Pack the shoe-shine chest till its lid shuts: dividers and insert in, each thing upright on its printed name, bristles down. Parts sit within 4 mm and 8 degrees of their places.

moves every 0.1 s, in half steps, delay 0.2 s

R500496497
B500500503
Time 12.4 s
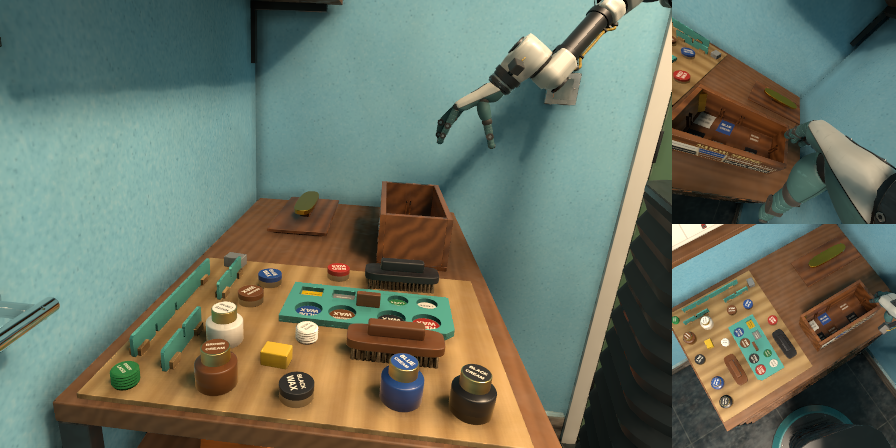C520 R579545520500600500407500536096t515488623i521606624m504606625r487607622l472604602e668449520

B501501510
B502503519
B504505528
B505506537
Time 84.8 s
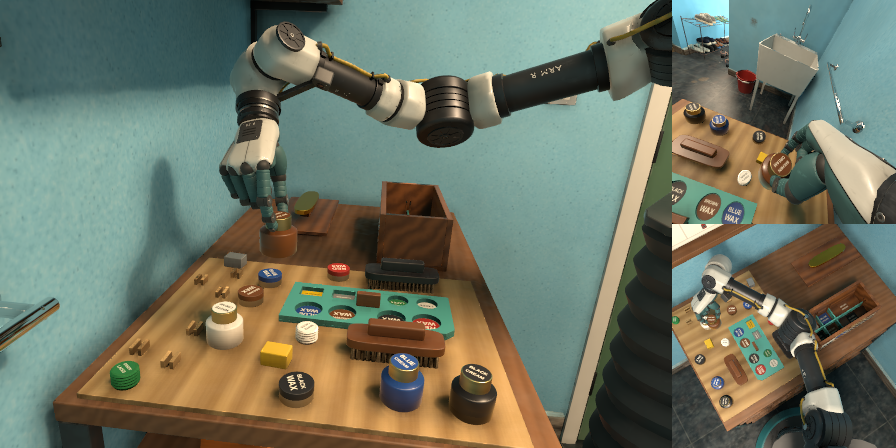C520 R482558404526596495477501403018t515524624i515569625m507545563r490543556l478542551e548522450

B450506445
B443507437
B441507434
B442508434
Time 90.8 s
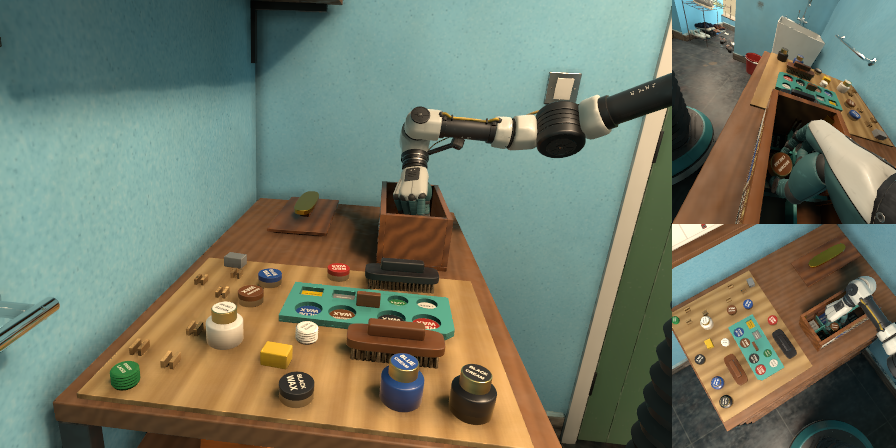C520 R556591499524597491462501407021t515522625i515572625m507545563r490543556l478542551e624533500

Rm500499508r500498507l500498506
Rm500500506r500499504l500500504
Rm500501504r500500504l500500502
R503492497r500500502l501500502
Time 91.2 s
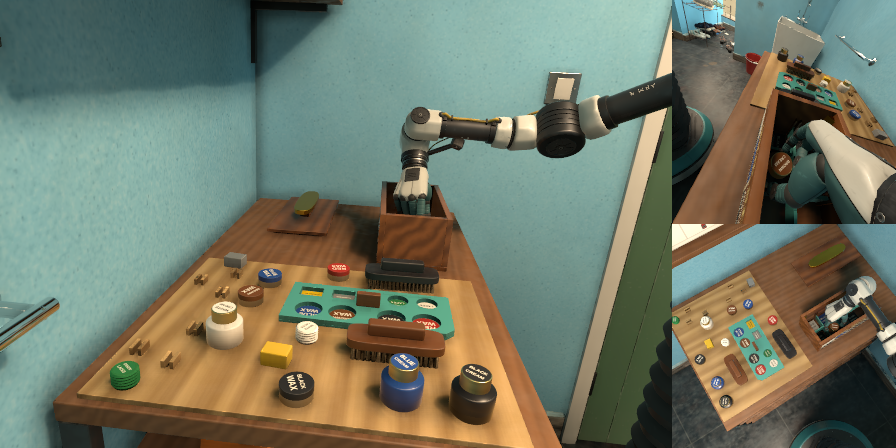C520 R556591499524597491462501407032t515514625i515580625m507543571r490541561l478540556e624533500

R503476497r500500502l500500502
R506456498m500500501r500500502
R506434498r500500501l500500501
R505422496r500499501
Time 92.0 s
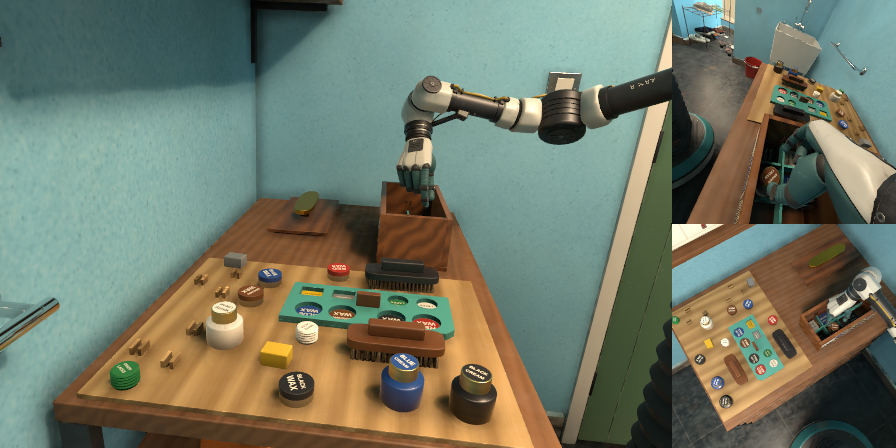C520 R556572498524597491462501408033t515514625i515580625m507544574r490540566l478540559e628527508

R492488401495510491500
R491500394494512489500
R491506394494512489500
R491506394495512491500
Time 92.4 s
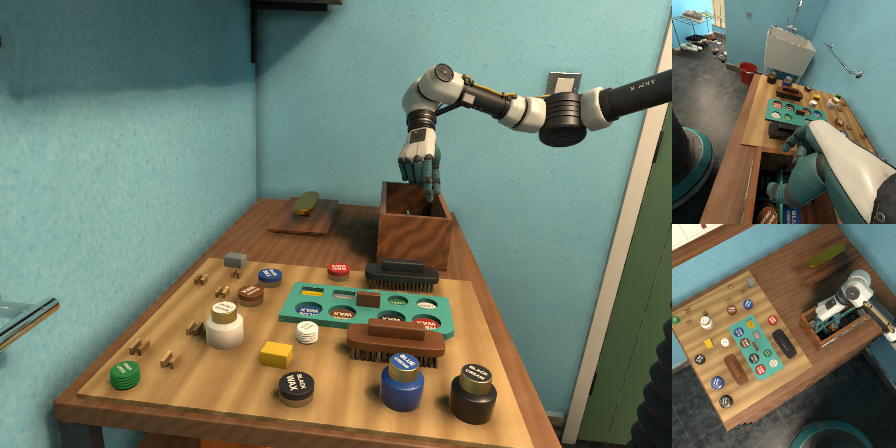C520 R554567481528595487456501410033t515514625i515580625m507544574r490540566l479539560e628528507

R491504394494512492500
R491504394494512492500
R492504395494512492500
R492504395494512492500
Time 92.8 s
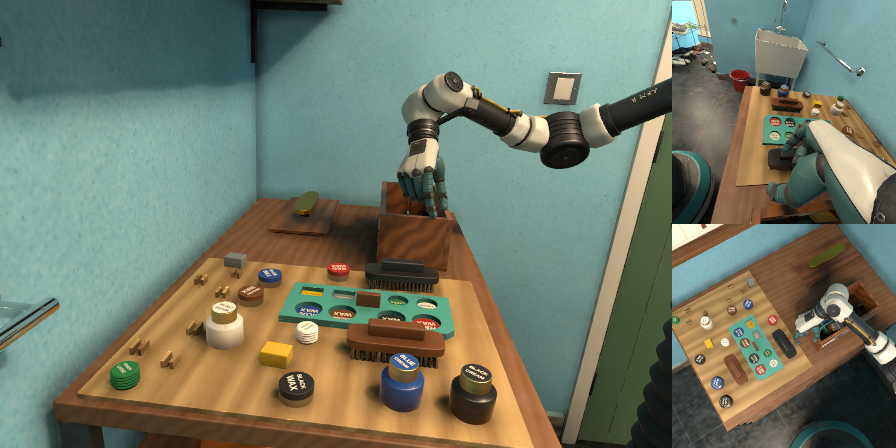C520 R552569457534592480448500415033t515514625i515580625m507544574r490540566l479539560e625538496

R492506395494512492500
R492506395494512492500
R492504395494512492500
R493504397494512492500
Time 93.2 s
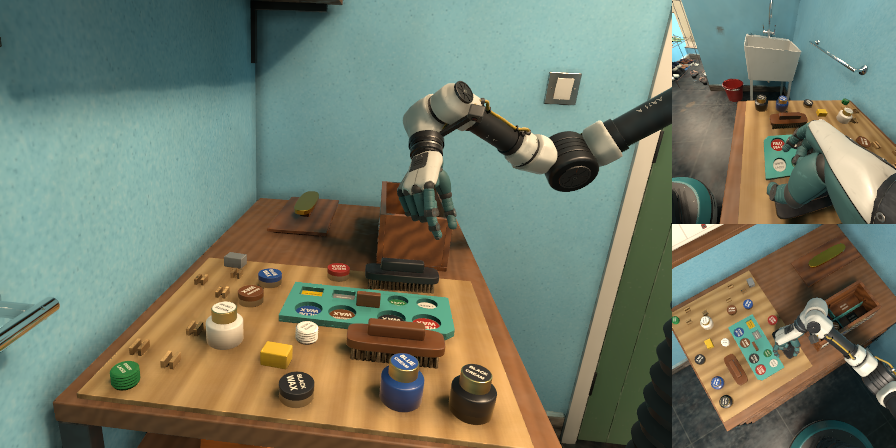C520 R550571434537589473440500420033t515514625i515580625m507544574r490540566l479539560e621547481

R493504397494512492500
R493506397494512492500
R493506397493512495500
R492504395493512495500
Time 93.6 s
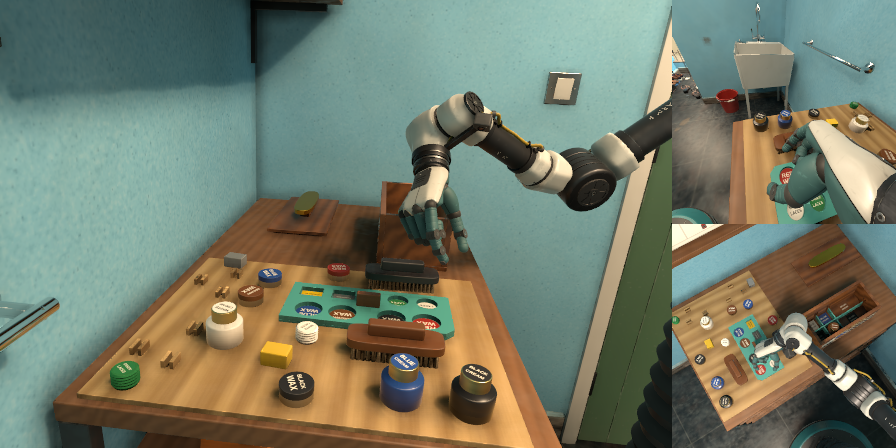C520 R548572411541584465433501425033t515514625i515580625m507544574r490540566l479539560e619552462

R492504395492512494500
R492504395492512494500
R493506397492512494500
R493506400493512495500
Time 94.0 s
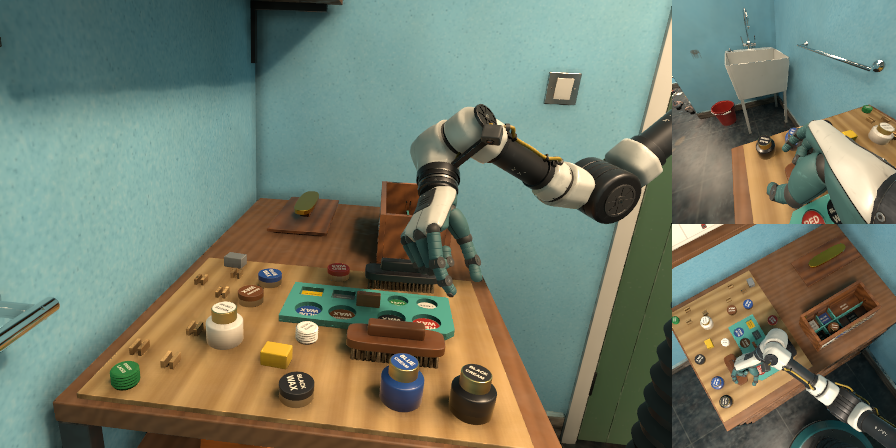C520 R545574388542580456427501432033t515514625i515580625m507544574r490540566l479539560e619552444

R495514414495510497500
R497522433495508497500
R500528462496506498500
R501526486
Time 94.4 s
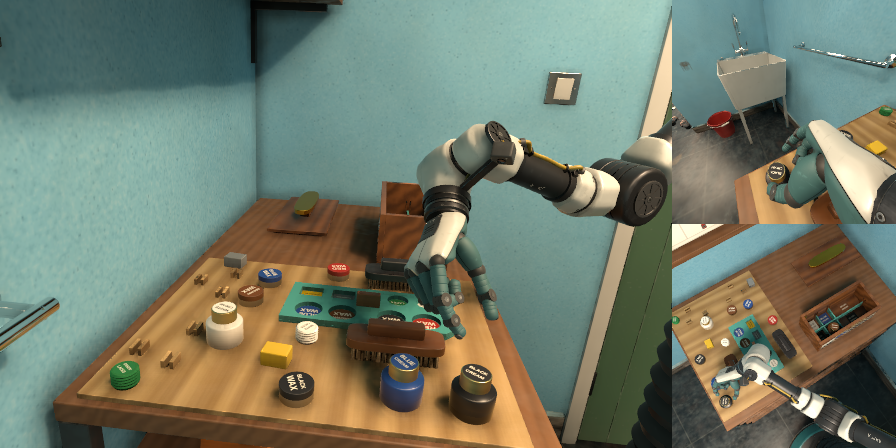C520 R543577368542576450422501437033t515514625i515580625m507544574r490540566l479539560e619549429

R503516497
hold
hold
hold
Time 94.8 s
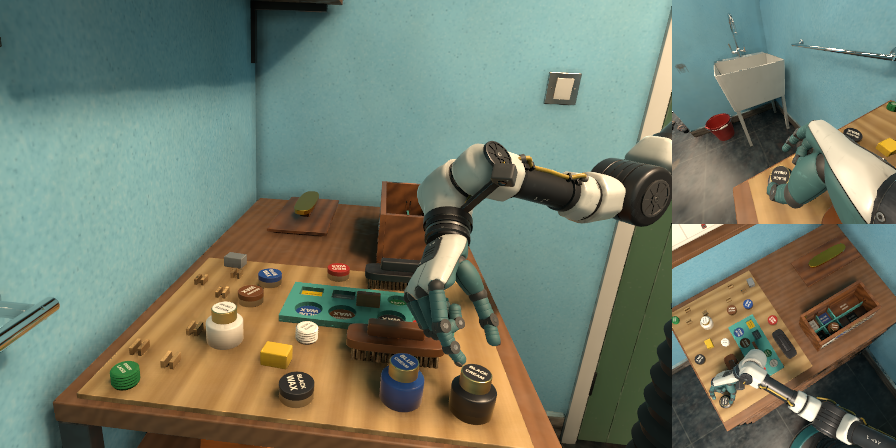C520 R543582365541575448421500439033t515514625i515580625m507544574r490540566l479539560e619548426

R504510502i500501500
R505522503
R505532503
R504534502
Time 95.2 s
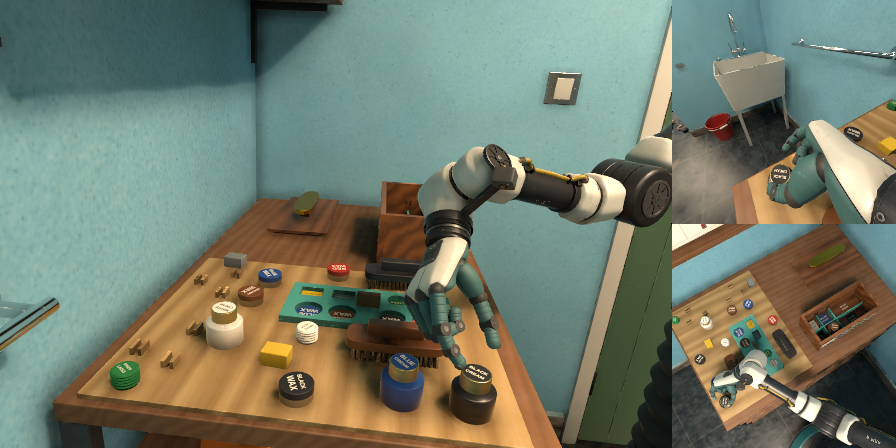C520 R543584365541575448421501439033t515514625i515580625m507544574r490540566l479539560e619548427

R504528499
R504518499
hold
R502500499
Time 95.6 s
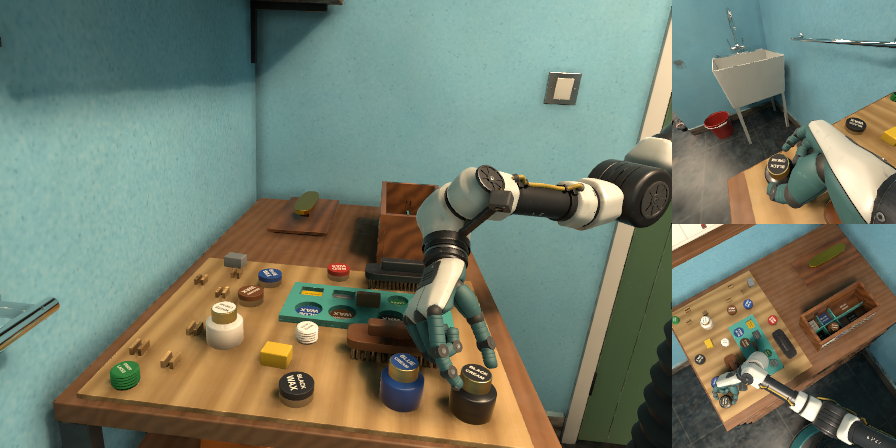C520 R544591366541575448421500439033t515514625i515580625m507544574r490540566l479539560e620549427

hold
hold
Rt500505500i500495500
hold
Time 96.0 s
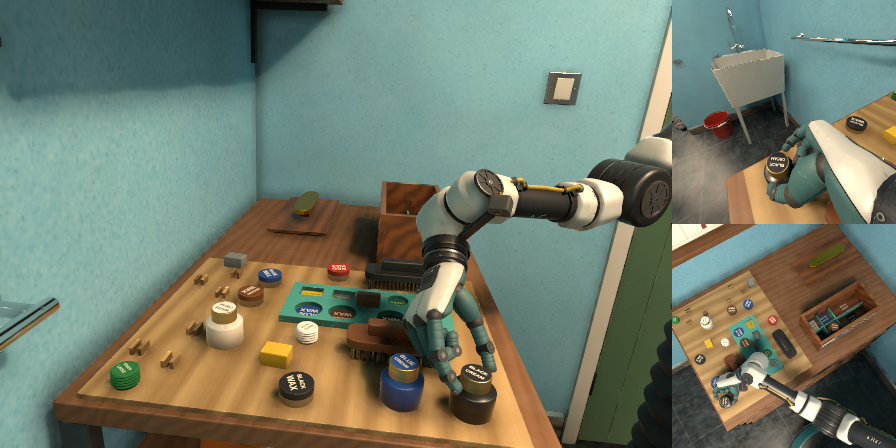C520 R544592366541575448421500439033t515514625i515580625m507544574r490540566l479539560e619549427

Rt500505500i500495500
Rt500504500i500495500
Rt500504500i500495500
Rt500504500i500495500
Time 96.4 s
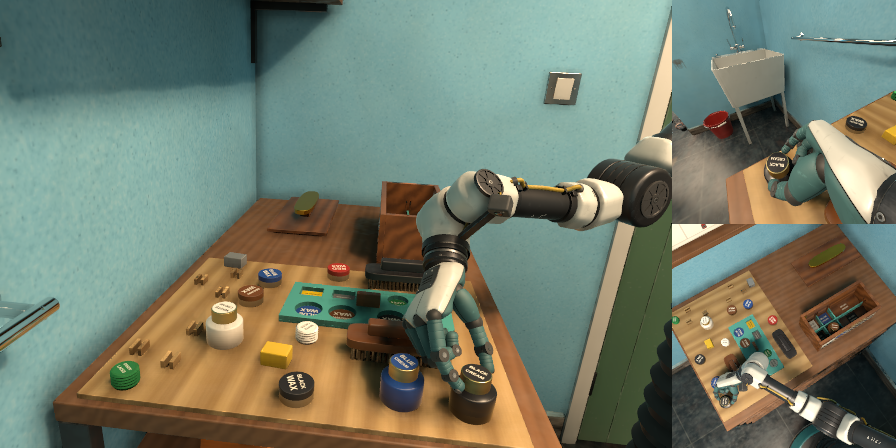C520 R544592366541575448421500439025t515519625i515575625m507544574r490540566l479539560e619549427

Rt500504500i500495500
Rt500505500i500499500
Rt500501500i500499500
Rt500505499i501494499m500500499r500500499l500500499
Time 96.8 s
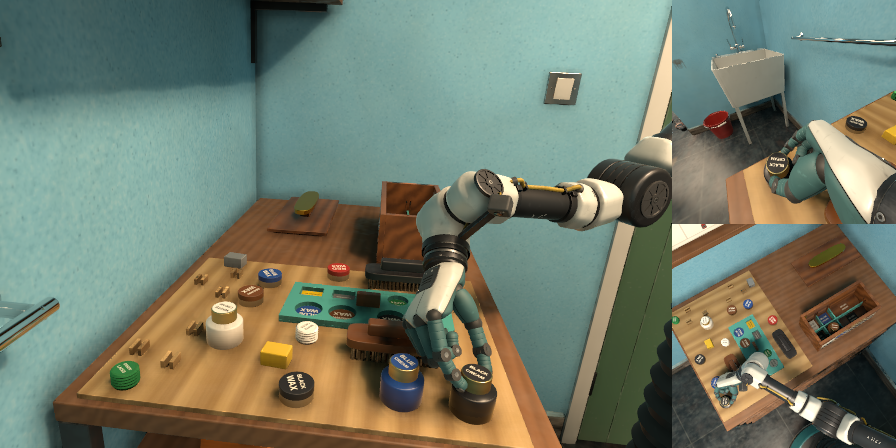C520 R544592366541575448421500439019t515523625i515571626m507544574r490540566l479539560e619549427

Rt500509498i501488498m500500497r500500497l500500497
Rt501513497i502485497l501500497
R503494500m500500497r500500497
R503476500t501514496i502485496m500500497r500500497l501501497
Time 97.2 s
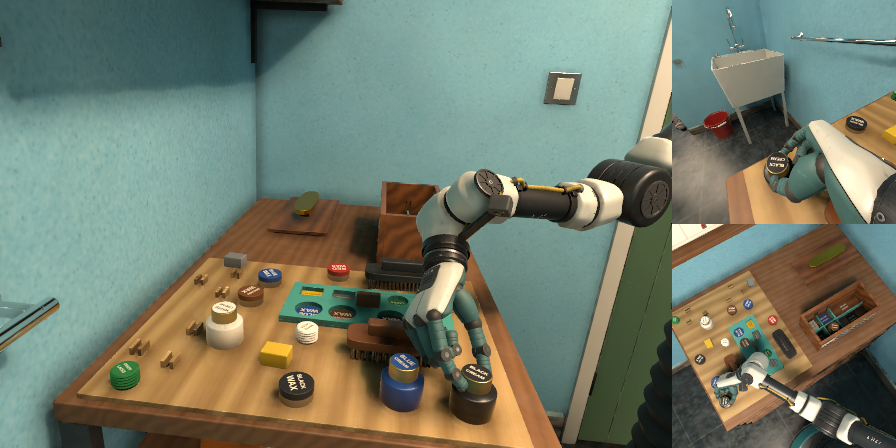C520 R544592366541575448421500439017t515524625i515569626m507544572r490540564l479539558e619549427

R505454503m500500497
R513436525500492500500t501514497m500500497r500500497l500500498
R522428552500486500500t501513497i501487497m500500497r500500497l500500498
R527428571500480500500t502514497i502486497m500500497l500500498
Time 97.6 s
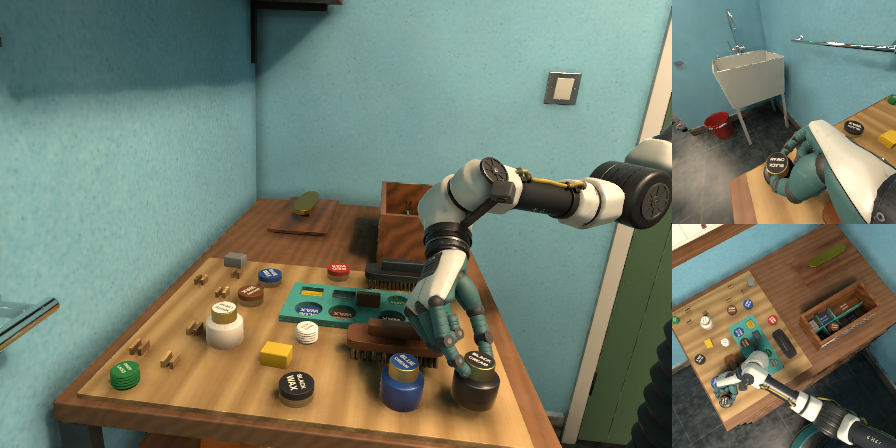C520 R544586367541575448421500438017t515524624i515569626m507544569r490540561l479540555e620550427

R532430577500478497500m500500497r500501498l500501498
R533432582500476497500m500500497r500501498
R533434579500476500500m500501498l500501499
R530438571500478500500
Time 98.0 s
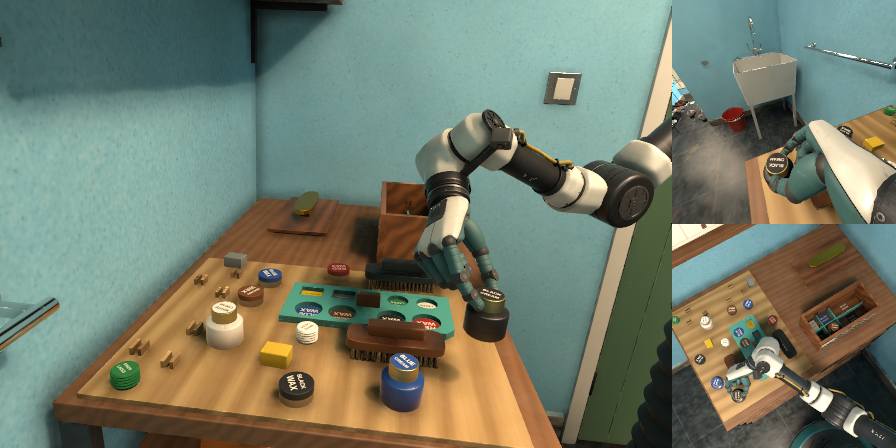C520 R550572382548575455431501428017t515524624i515569626m507544565r490540558l479540552e620552437

R525446559499482498500m500501499r499501499l500501499
R518460544499486498500
R514472530499490498500
R509484514r500502499
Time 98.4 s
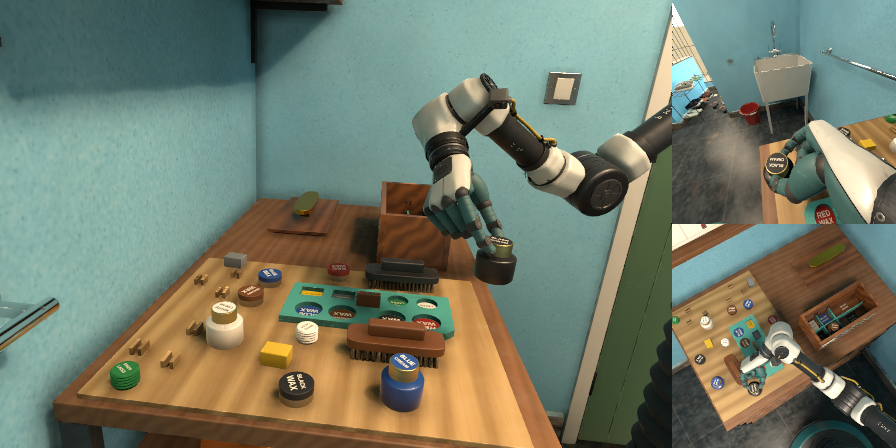C520 R556560397554575462442501419017t515524624i515569626m507545563r490541557l478541551e617551450

hold
hold
B500500499
B502497491
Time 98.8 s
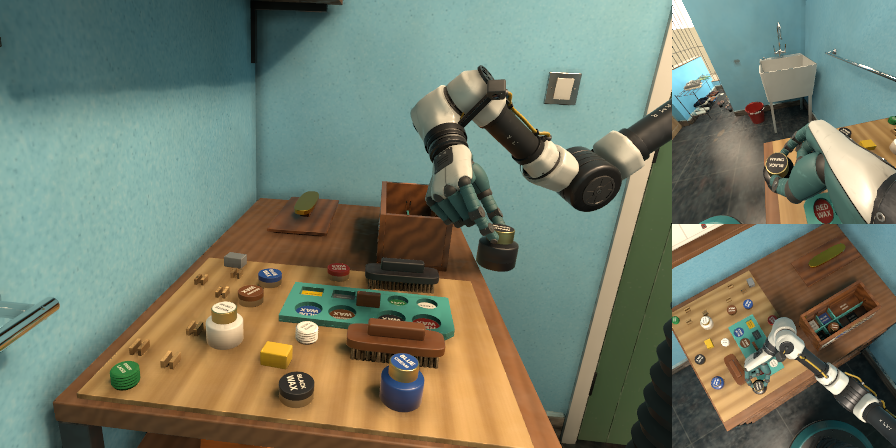C520 R557558400556574463444501417017t515524624i515569626m507545563r490543556l478542551e616550454

B506493478
R500496503 B511488462
B515483449
B517480439
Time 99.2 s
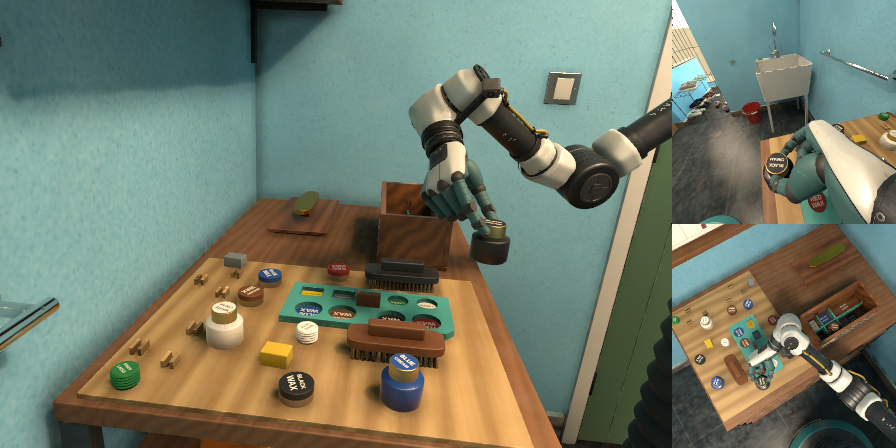C520 R555558407554575461441501420017t515524624i515569626m507545563r490543556l478542551e616549457

B518478434
B519477431
B519478432
B517480438
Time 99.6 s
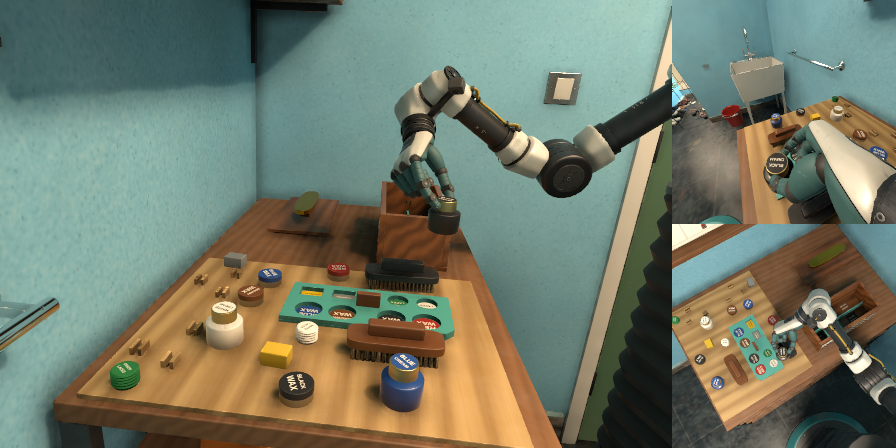C520 R546558440546574451426501432017t515524624i515569626m507545563r490543556l478542551e616549476

B514483448
B511487461
B507493477
hold
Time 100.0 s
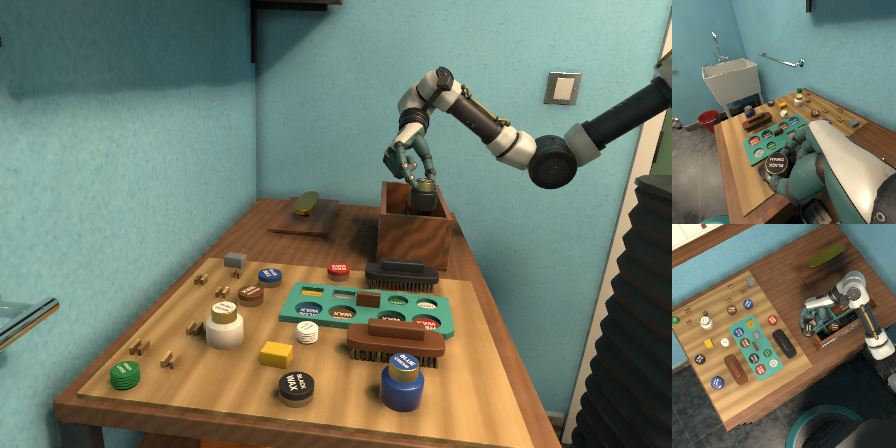C520 R545558471536574444416501446017t515524624i515569626m507545563r490543556l478542551e621550496

hold
hold
hold
Rt503514497i501486496
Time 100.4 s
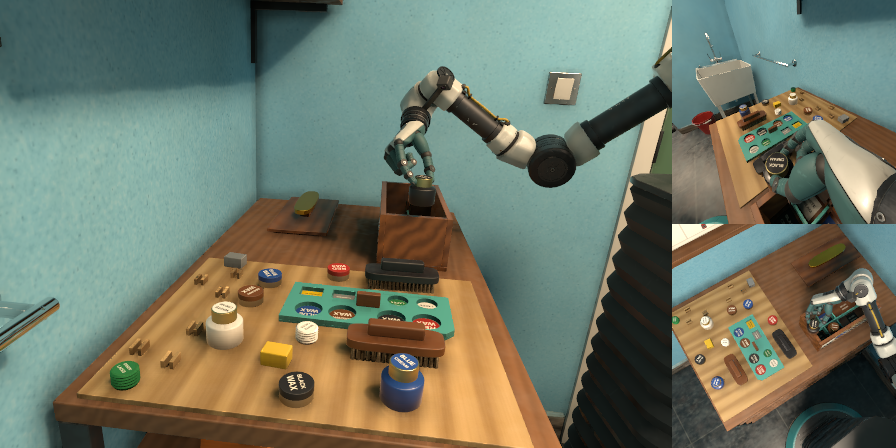C520 R545558475535575443414501448017t515524624i515569626m507545563r490543556l478542551e622550500

hold
hold
hold
R515496509500494500500
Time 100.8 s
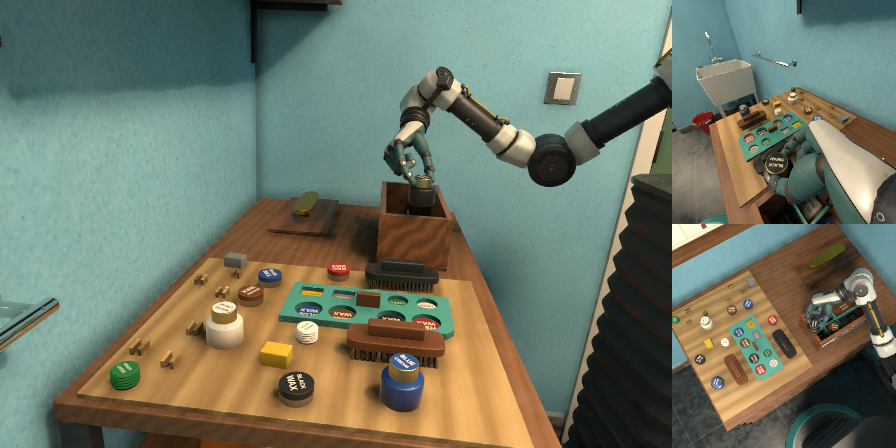C520 R545558476535574443414501448018t516524624i515568626m507545563r490543556l478542551e622549500

R526498523500490500500
R535506533500486500500
R537512532500484500500
R526518523
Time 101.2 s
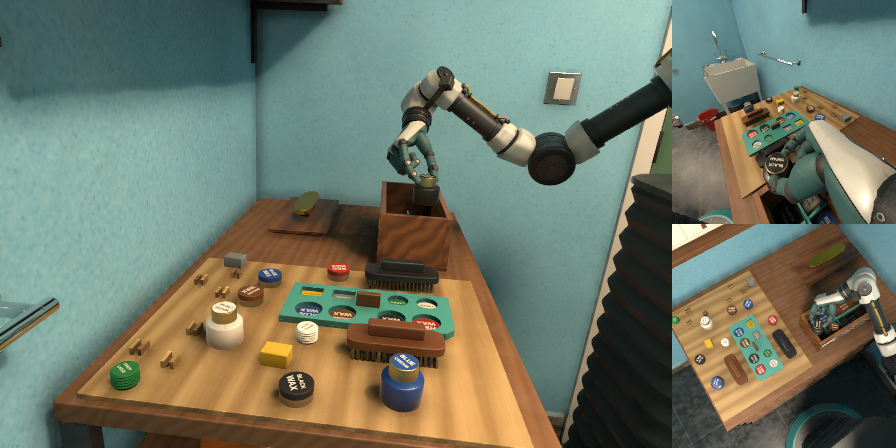C520 R549558479538574445417501444018t517524624i515568625m507545563r490543556l478542551e623549502

R512520508500496500500t500514497
R504512499
hold
hold
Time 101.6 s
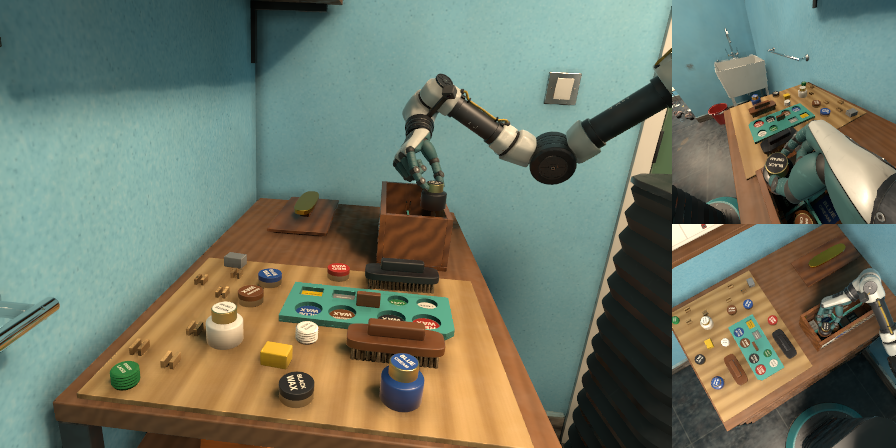C520 R553563484541574447421501439018t516524624i515568625m507545563r490543556l478542551e626549506

hold
R499508498503500500500
R497522500
R499536498
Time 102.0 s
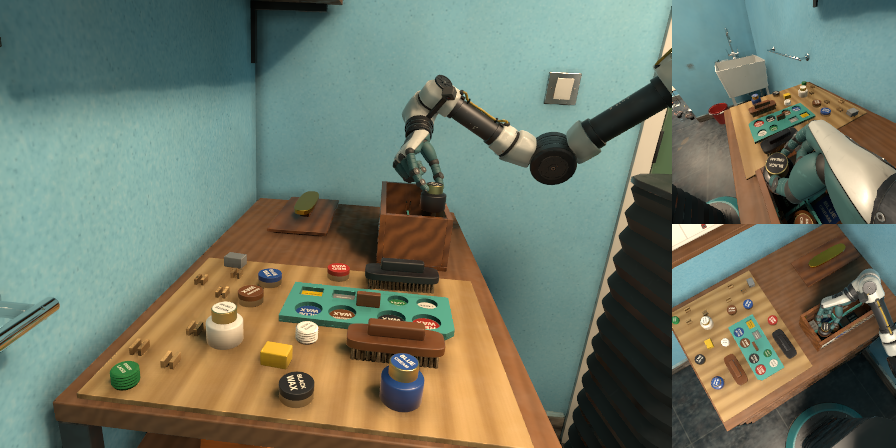C520 R553563484541574448421501439018t516524624i515568625m507545563r490543556l478542551e626549506

R500548500
R502550499
R503546497
R503542497
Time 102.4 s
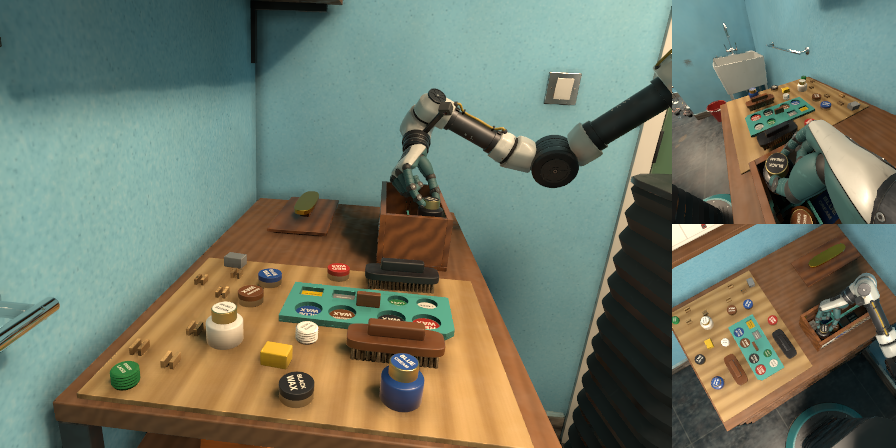C520 R552573484542575448421501439018t516524624i515568625m507545563r490543556l478542551e626551504

R503542500
R502544499
R502544499
R502536499
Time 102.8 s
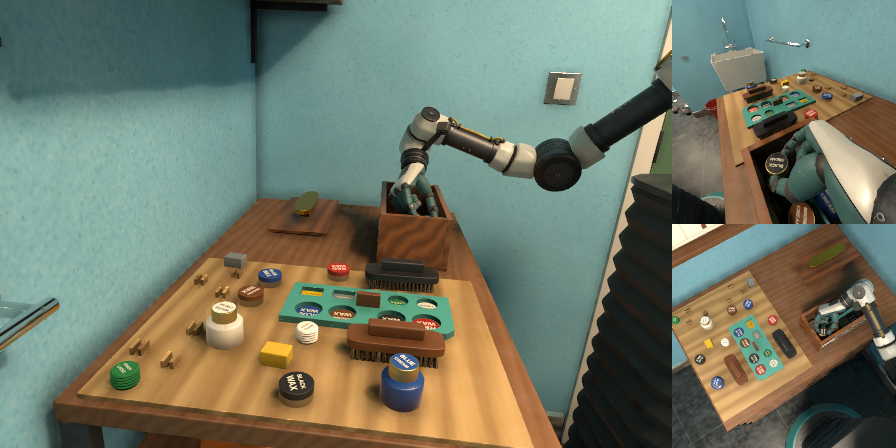C520 R553583484541575448421501439018t516524624i515568625m507545563r490543556l478542551e627552502

R502528499
R502514499
hold
hold
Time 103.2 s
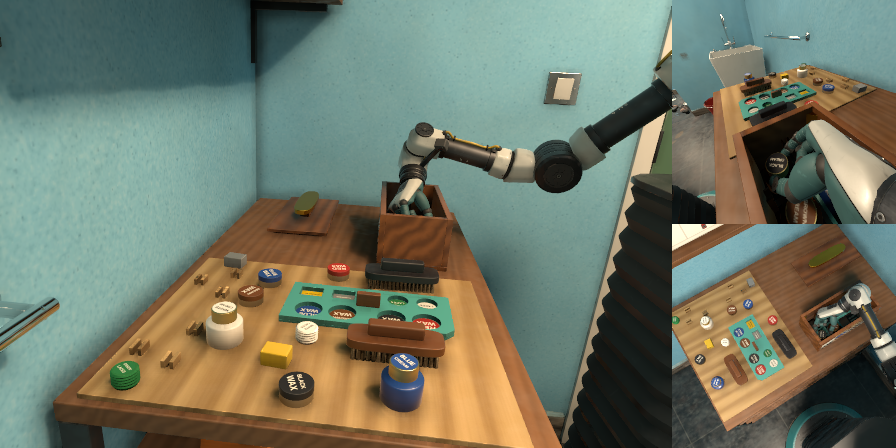C520 R553591484542575448421501439018t516523625i515568625m507545563r490543556l478542551e626553500

Rt499515497
R502498496
R503496495
R502496493
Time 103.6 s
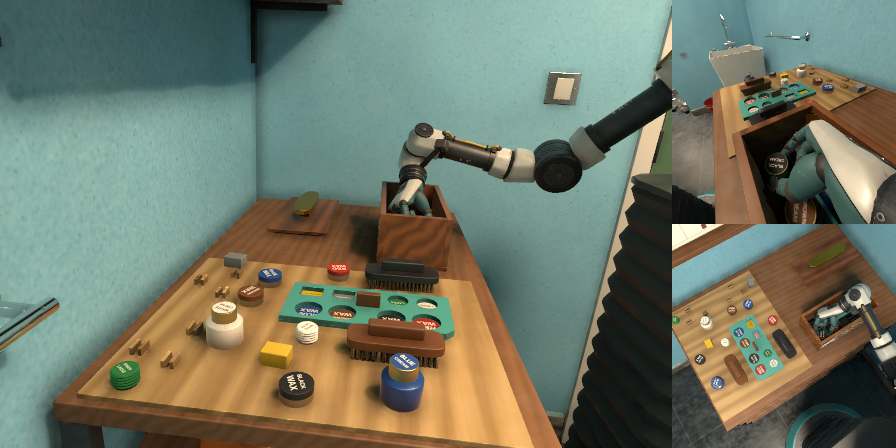C520 R553591484541575448421501439018t515523625i515567625m507545563r490543556l478542551e626553500

hold
R502498496
hold
hold
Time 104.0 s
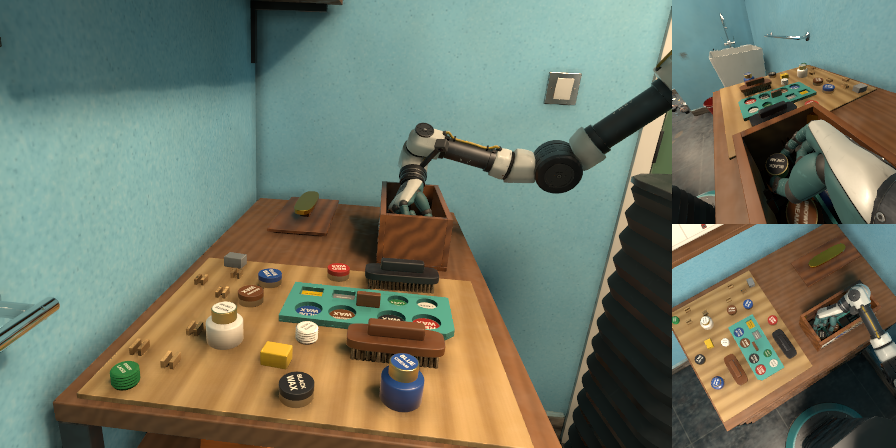C520 R553591484541575448421501439018t514523625i515567625m507545563r490543556l478542551e626553500

R502500496t500508499i501494499
Rt500499500i500499500
Rt500498500i500502500
Rt500496500i500504500
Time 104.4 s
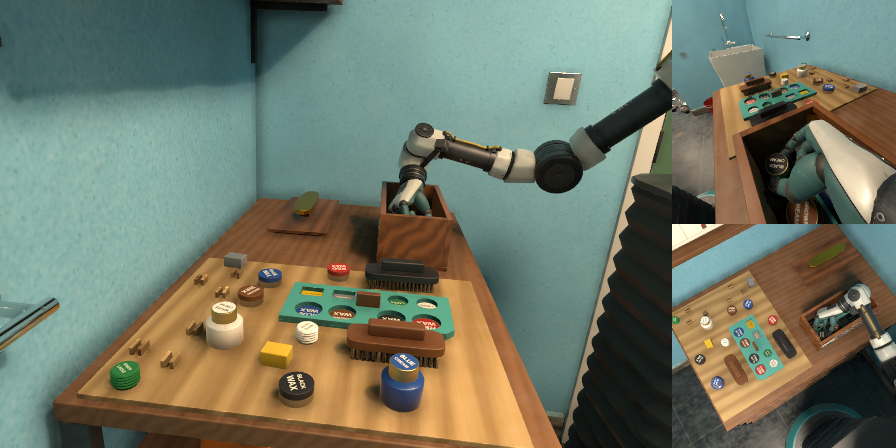C520 R552591484541575448421501439019t515522625i515568625m507545563r490543556l478542551e626553500

R503498497t500496500i500506500m500499503r500499502l500499501
Rm500499507r500497503l501497503
Rt500500499m500498507r500498506l501498505
Ri500504500m500499507r500499504
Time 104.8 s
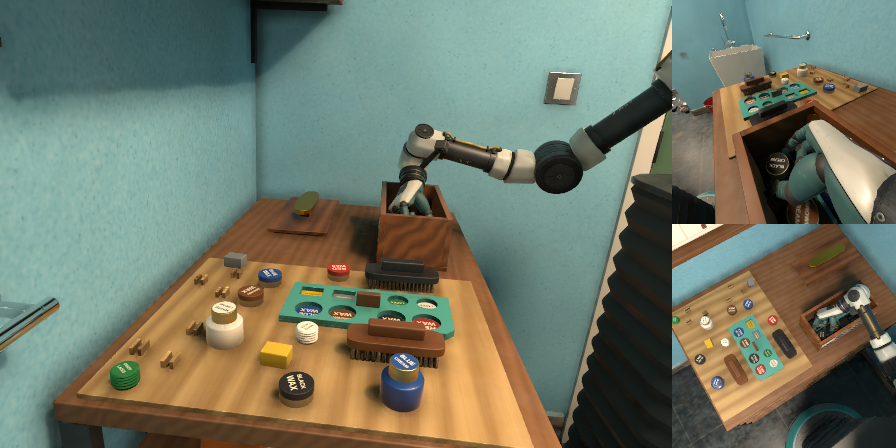C520 R553592483541575448421501439024t514518625i515571625m507544564r490542557l478541551e626553500

R502486499t501500500m499500505l500500502
R500470497i501504500r500500502l500500502
R502452496i500504500
R502436496i500505501r500500502
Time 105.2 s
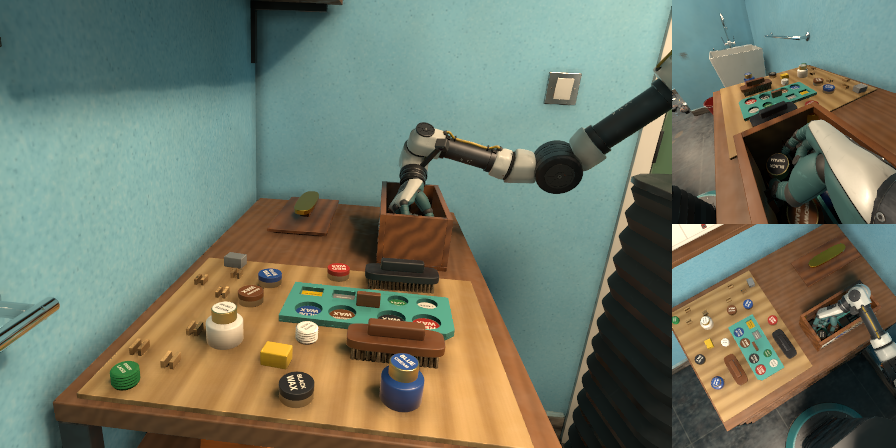C520 R553590484541575448421501439023t515519624i515572625m506543573r490541562l479539556e626553500

R500428497i500502501m500500501r500500502l500500502
R497426497501500502500i500499500r500500502
R486434499508502506500r500500502
R469450500519504513500t500501500i500498500l501500501
